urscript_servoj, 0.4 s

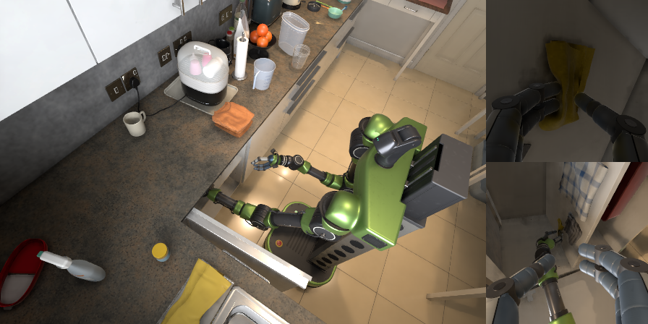R joints -14 -21 127 89 -20 96, 508 -31 709, 75 51 -43, -35 -24 -90, 28, tips 0 -23 145, 12 22 146, -12 22 147. L joints 3 32 57 137 15 44, 836 302 564, 59 15 -80, 77 19 60, 16, tips 0 18 145, 12 -15 146, -12 -15 146. Torso joints 306. Base. Camera 251 693 1903, 23 -49 -84, -84 -54 9
servoj([-0.2464, -0.3619, 2.2107, 1.5615, -0.3425, 1.6720]) # right
rq_move(199) # right
set_thumb([0.000, -0.023, 0.145]) # right
set_index([0.012, 0.022, 0.146]) # right
set_middle([-0.012, 0.022, 0.147]) # right
servoj([0.0604, 0.5528, 0.9863, 2.3867, 0.2629, 0.7758]) # left
rq_move(223) # left
set_thumb([0.000, 0.018, 0.145]) # left
set_index([0.012, -0.015, 0.146]) # left
set_middle([-0.012, -0.015, 0.146]) # left
set_torso([0.306])
set_base([0.000, 0.000, 0.0000])

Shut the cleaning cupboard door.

rq_move(198) # right
set_thumb([0.000, -0.023, 0.146]) # right
servoj([0.0584, 0.5268, 1.0306, 2.4245, 0.2776, 0.7365]) # left
rq_move(198) # left
set_thumb([0.000, 0.024, 0.146]) # left
set_index([0.012, -0.023, 0.147]) # left
set_middle([-0.012, -0.022, 0.146]) # left
